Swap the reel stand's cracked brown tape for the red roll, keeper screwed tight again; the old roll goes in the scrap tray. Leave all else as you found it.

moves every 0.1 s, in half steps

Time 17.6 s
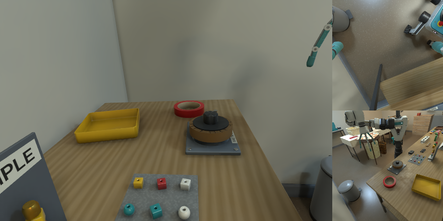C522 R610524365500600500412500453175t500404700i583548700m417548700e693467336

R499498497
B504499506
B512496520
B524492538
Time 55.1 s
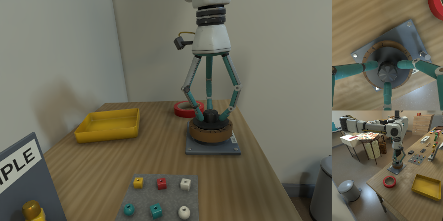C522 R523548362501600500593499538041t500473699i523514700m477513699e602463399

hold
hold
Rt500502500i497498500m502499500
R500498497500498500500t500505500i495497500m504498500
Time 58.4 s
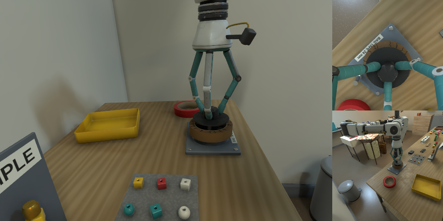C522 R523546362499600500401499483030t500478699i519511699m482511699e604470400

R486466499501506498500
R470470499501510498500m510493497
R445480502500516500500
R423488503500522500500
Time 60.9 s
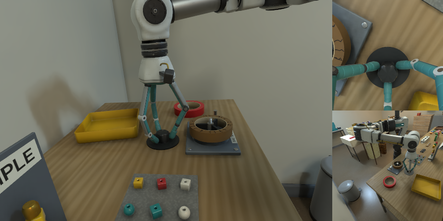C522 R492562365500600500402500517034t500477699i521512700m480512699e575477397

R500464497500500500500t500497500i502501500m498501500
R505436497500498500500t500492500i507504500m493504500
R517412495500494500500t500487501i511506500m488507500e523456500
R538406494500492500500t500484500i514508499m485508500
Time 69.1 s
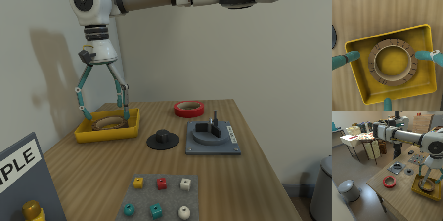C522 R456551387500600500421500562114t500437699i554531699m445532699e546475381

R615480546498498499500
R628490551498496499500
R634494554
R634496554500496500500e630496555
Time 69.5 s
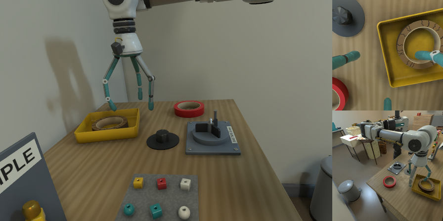C522 R475549395500600500420500560114t500437699i554531699m445532699e564473392

R634496554500496500500e629496547
R634498554e628496539
R632498552500496497500
R626498550
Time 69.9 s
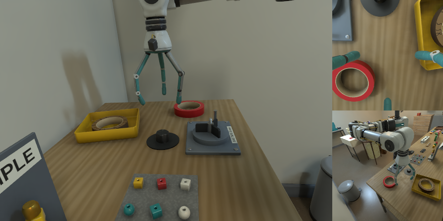C522 R495549404499600500419499559114t500437699i554531699m445532699e585472399

R619498547
R600502539498498499500
R579506530500498500500
R550504517
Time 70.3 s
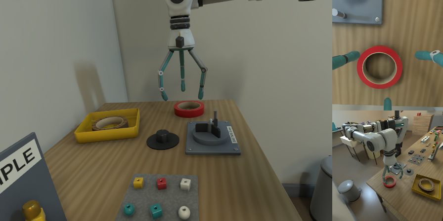C522 R512549410500600500418500558114t500437699i554531699m445532699e601473401

R528502507
hold
hold
hold
hold
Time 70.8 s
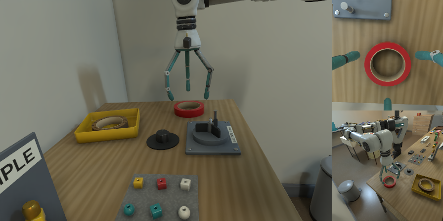C522 R515549412500600500418500558114t500437699i554531699m445532699e604473401

R498512499
R499528502
R500548500
R500558500
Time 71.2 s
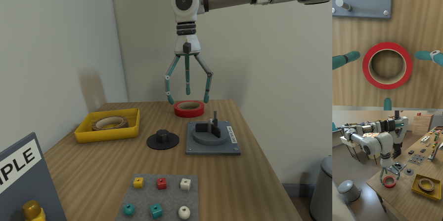C522 R515554412500600500418500558114t500437699i554531699m445532699e604475401

R501558498e493520502
R500550497e493518502
R500530497
R500516497500498500500
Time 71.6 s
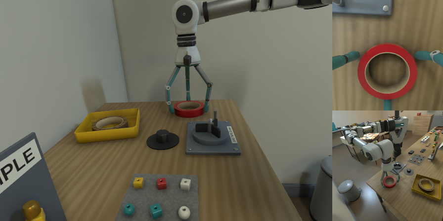C522 R515562412500600500418500558114t500437699i554531699m445532699e603477401

hold
hold
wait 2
Rt500505500i495497500m505497500
hold
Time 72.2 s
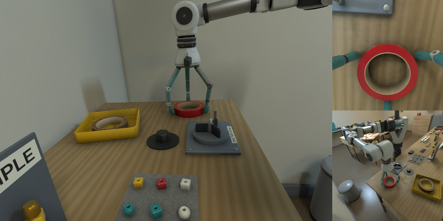C522 R515562412500600500418500557113t500437699i554531699m445532699e603478401

Rt500505500i495497500m505497500
Rt500505500i495497500m505497500
Rt500505500i499500500
Rt500503500i495498500
Rt500509500i486492500m513493500
Rt500516499i478487499m522487499
R501486496t500518499i476486498m524486498
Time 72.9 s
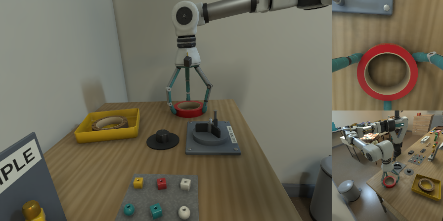C522 R515562412500600500418500557099t500444699i549528699m451528699e603478401

R501466496
R501438493500496500500
R501412486500490500500
R503402467500482500500m524487498
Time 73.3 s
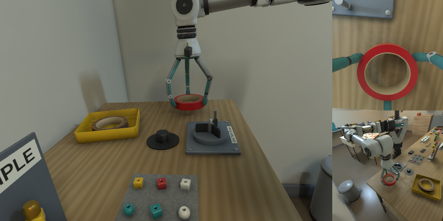C522 R515554411500600500416500555099t500444699i549528699m451528699e604475401

R508408442501474498500
R513426413501470498500
R519452387501466498500e518480497
R523472369500464500500e518482497
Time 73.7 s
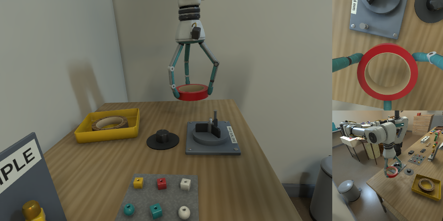C522 R517543399500600501409500541099t500445699i549528699m451528699e605470400

R525486361498464499500
R525494356498464499500
R524498355498464499500
R522506364498464499500
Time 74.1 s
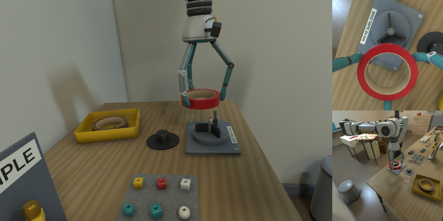C522 R520542377500600501403500523099t500445699i549528699m451528699e606468400

R521514378498466499500
R518524404498470499500e486506502
R513534436500476500500e489510501
R507532462500484500500
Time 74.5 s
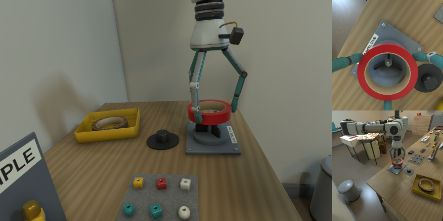C522 R523546363501600501400501507099t500445699i549528699m451528699e603469400

R504522483
hold
R501502496
hold
hold
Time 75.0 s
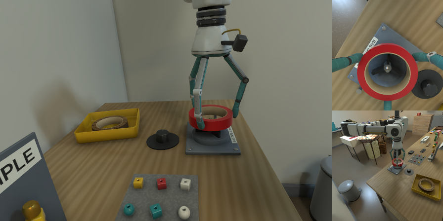C522 R523549362500600500400500505099t500445699i549528699m451528699e602470400

R500498497
R500500497
R500504497i476488498m524488498
R500508497
R501510496
R501512496
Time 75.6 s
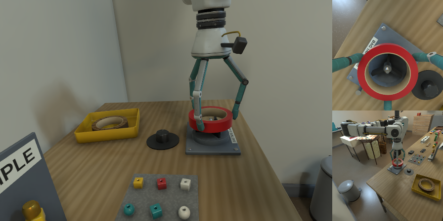C522 R523550362500600500400500505099t500445699i549528699m451529699e602470400

R500512497
R500512497
R500512497
R500512497
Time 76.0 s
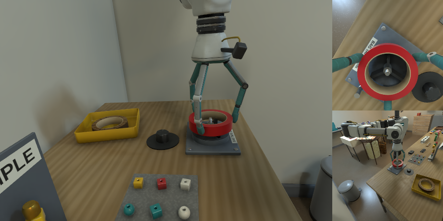C522 R523552362500600500400500505099t500445699i549528699m451529699e602472400

R500514497
R500514497
R500514497
R500512497
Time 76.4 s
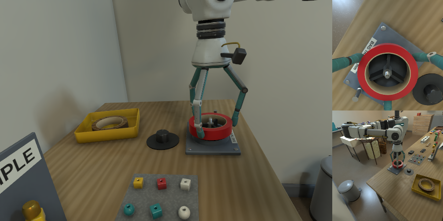C522 R523555362500600500400500505099t500445699i549528699m451529699e602473401

R500510497
hold
hold
hold
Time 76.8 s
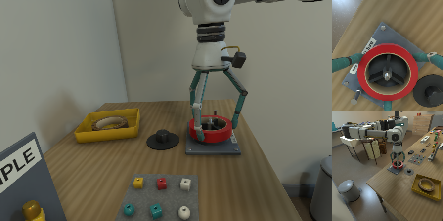C522 R523556362500600500400500505099t500445699i549528699m451529699e602474401

Rt500508500i488494500m512494500
Rt500499500i500500501m500500501
Ri501500500m499500500
R500496497t500499500i501500500m499501500
R500480497t500498500i501501500m499501500
R500460497500500500500t500497500i502501500m498501500
R494442498500502500500t500494500i504503500m496502500
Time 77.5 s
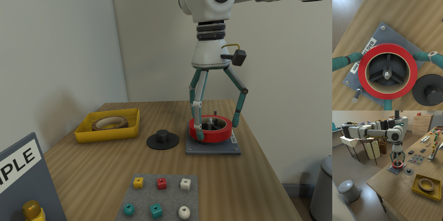C522 R523554362500600500400500505106t500441699i551530700m448530700e602473401

R483436499500504500500i503502500m497501500e498470496
R456442501500506500500
R428452504500508500500
R399468504500510500500
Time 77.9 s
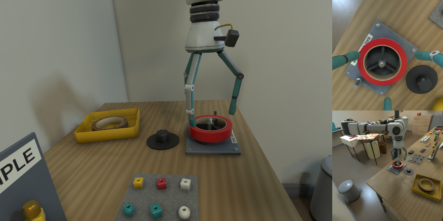C522 R518546363500600500400500507113t500437699i554532700m446531700e598468400

R380482506500512500500
R377498506500512500500
R385510505500512500500e404504479
R411524503502510501500
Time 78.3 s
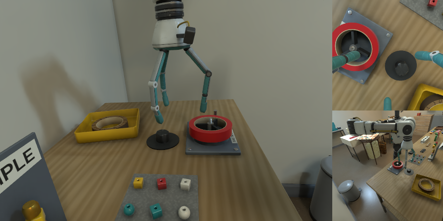C522 R500544364501600499401501513113t500437699i554532700m446531700e582468397

R438532501500510503500
R464528500
hold
hold
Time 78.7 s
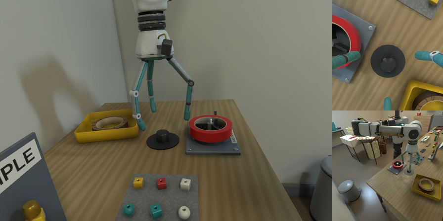C522 R492549365500600499402500518113t500437699i554532700m446531700e575469396

hold
hold
R500508497t500503500i498499500m502499500
R500520497t500509500i494496500m507496500
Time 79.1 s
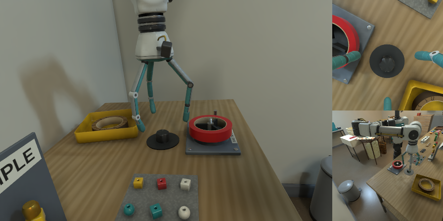C522 R492549365500600499402500518112t500437699i554532700m446531700e575470396

R500534497501498498500t500512500i490494500m510494500
R500544497t500512500i490494500m510494500
R500546497t500512500i490494500m510494500
R500546497t500512500i490494500m510494500
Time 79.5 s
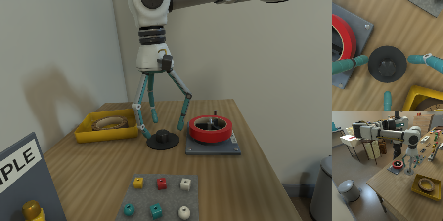C522 R492555365501600500401501517083t500453699i542524700m458524700e574473396

R500540497t500512500i490494500m510494500
R500534497t500511500i490494500m511494500
Rt500503499i496497499m504498499
Rt500509498i489493497m511494497
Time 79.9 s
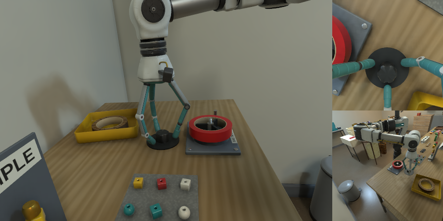C522 R492561365501600500401501517055t500466699i530517699m470517699e574476396

Rt500502500i497498500m502499500
R500500497t500505500i494497499m506496499
Rt500497501i503502501m498501501
Rt500498501m498501501
Rt500501501i500500501m500500501
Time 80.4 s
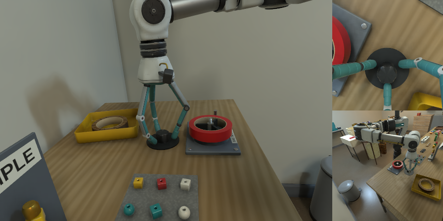C522 R492562365500600500401501517048t500469699i526515699m474515699e574476396

Rt500504500i497498500m503498500
Rt500505500i496498500m504498500
Rt500505500i496498500m504498500
Rt500505500m504498500
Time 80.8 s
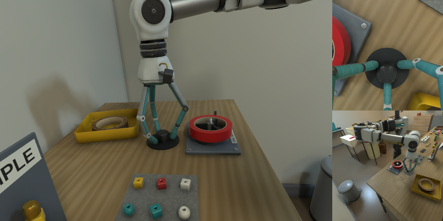C522 R492562365500600500401500517039t500475700i523513699m478513699e574476396

Rt500505500i497498500m504498500
Rt500505500i497498500m504498500
Rt500499500i497498500m499500500
Rt500499500i497498501
Rt500505498i497498499m505496498
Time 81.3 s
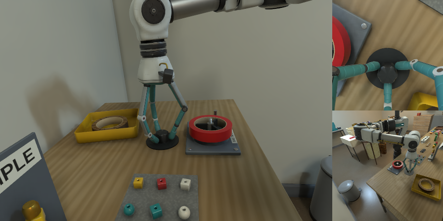C522 R492562365500600500401500517034t500477700i519511700m479512700e574476396

Rt500511497i491495497m512493497
hold
R501494498t500510498i490494497m512492497
R501474498i489494496m513491496
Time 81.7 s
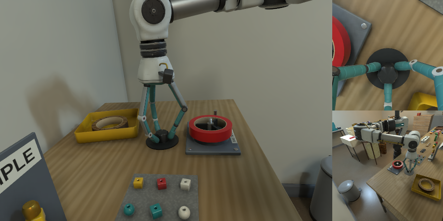C522 R492562365500600500401500517030t500480699i518510699m480512699e574476396

R503450497502498501500
R509420495502492501500t500510497e518458499
R523400493500486500500
R551400494500480500500
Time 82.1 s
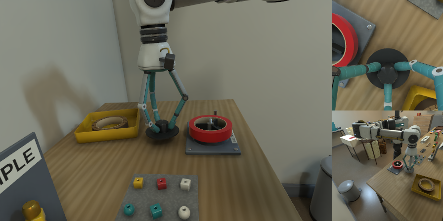C522 R493555365500600500401500515030t500480699i518510699m480512700e576471396

R579416491500476500500
R608444489500472500500
R625468488500470500500
R622490488500470500500
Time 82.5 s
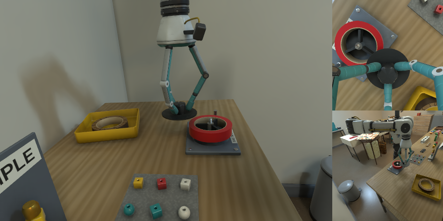C522 R504543364499600500400499502030t500480699i518510699m480512700e589467398

R608502489501472498500i489494496m514490495
R580512490500476497500t500512497i487493496m516489494e571512508
R555518493500480497500t500509497i490495497m513491495e550510504
R531516494
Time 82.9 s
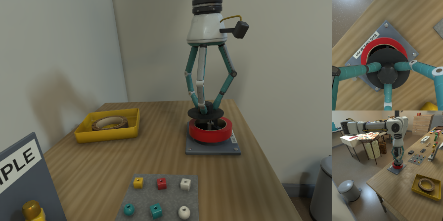C522 R521544362499600500401499487030t500480699i517510699m480512699e602468400

hold
hold
hold
hold
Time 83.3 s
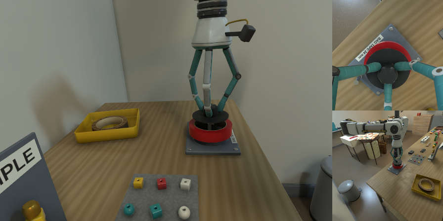C522 R523545362500600500401500484030t500480699i518510699m480512699e603469400

hold
hold
R501500496
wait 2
R501500496
R501502496
R500506497
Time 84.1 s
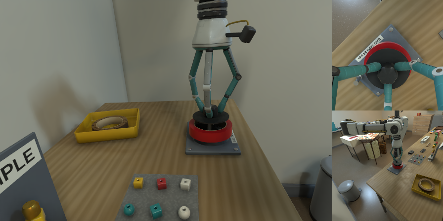C522 R524545362500600500401500484030t500480699i518510699m480512699e603469400

R500508497
R500508497
R500508497
R500508497
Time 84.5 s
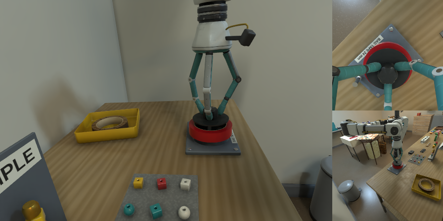C522 R523547362500600500401500484030t500480699i517510699m480512699e603470400

R500510497
Rt500509498i489496497m514490495
R501504496
hold
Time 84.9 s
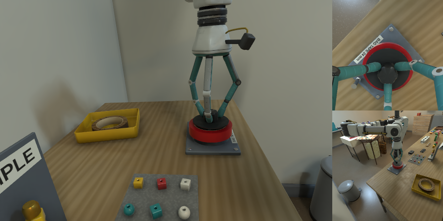C522 R524549362500600500401500484030t500480699i517511699m480512699e603470400

hold
hold
hold
R500498497500546500500
R500498497500594500500t500510498i489495497m515490495
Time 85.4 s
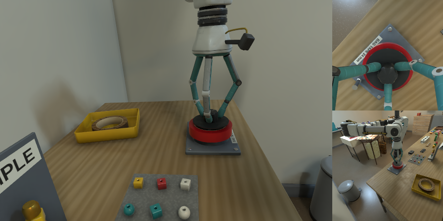C522 R524549362500600500400500493030t500480699i518511699m481512699e603470400

R500498497500632500500e506494499
R500498497500650500500
R500498497500656500500e507484498
R500498497500658500500t500510497i487495496
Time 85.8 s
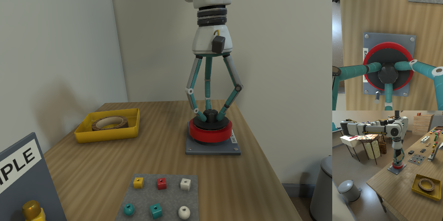C522 R523549362500600500423500564030t500480699i518511699m481513699e603469400

R501498498502660501500
R501500498502660501500i486496496m514488494e507488498
R501498498500660500500
R501498498500660500500t500511497i483495495m515487494e505484497
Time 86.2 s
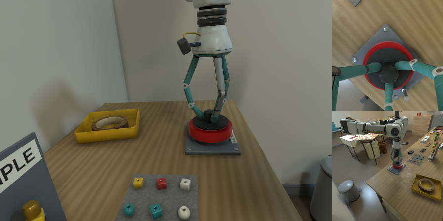C522 R523549362500600500486500599030t500480699i519510699m482513699e603467400

R501498498500660500500t500512496i481494494m517486493
R501498498500660500500t500514495i479493493m519485492
R503498497500660500500e503486497
R503498497500660500500m518484492
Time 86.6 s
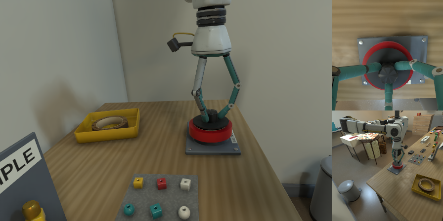C522 R523549362500600500572500570029t500480699i518510699m482513699e603465399

R503498497500660500500i479494493
R503498497500660500500e505484497
R504498495500660500500
R502498494500660500500e504480495
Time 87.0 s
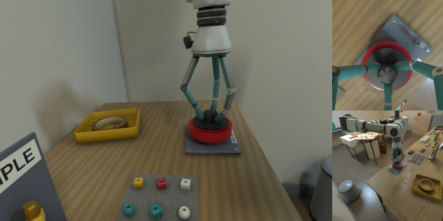C522 R523549362500600500600500504029t500480699i518510699m481512699e603462398

R502498494500660500500t501515496i480495494
R499496494500660500500e504478495
R499496494500660500500
R499496494500660500500
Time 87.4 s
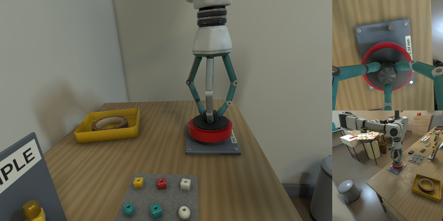C522 R523549363500600500561500421029t500479699i518510699m481512699e603458397

R499498494500660500500e502480494
R499496494499660502500
R498496496499658502500e502478491
R498496496499658502500
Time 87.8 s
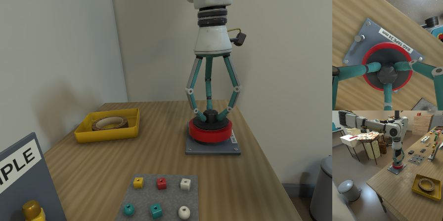C522 R524549362500600500483500401029t500480699i517510699m481512699e603455396

R498496496500660500500e498476490
R495496496500652500500
R497496497500614500500
R497496497500568500500
